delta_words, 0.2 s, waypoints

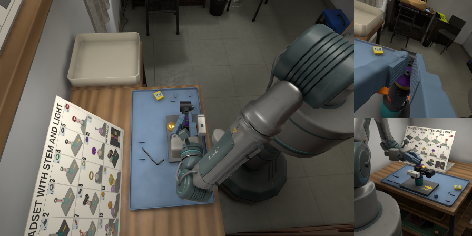R 60 630 349, -2 26 96, 100 -6 3, 8. Camera 801, 3 88 48, 100 -3 0

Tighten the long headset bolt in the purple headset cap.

R right 3 cw 10 close 3
